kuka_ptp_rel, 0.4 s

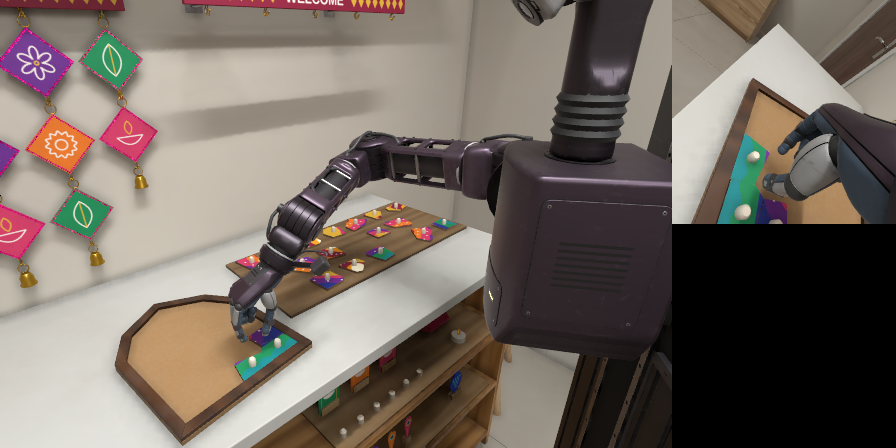R joints 87 37 -100 115 55 -49 45, 477 2 826, 4 3 -100, 69 72 5, 15, tips 12 20 105, 12 58 106, 5 37 62, -8 34 55, -18 33 50. Torso joints 558. Base. Camera 204 484 1255, 23 -88 -40, -97 -24 -3

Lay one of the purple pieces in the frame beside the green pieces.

PTP_REL {A1 0.43, A2 0.59, A3 -0.38, A4 0.37, A5 0.27, A6 0.31, A7 -0.17}
GRIP(15.0)
SET_torso({t1 1.8})
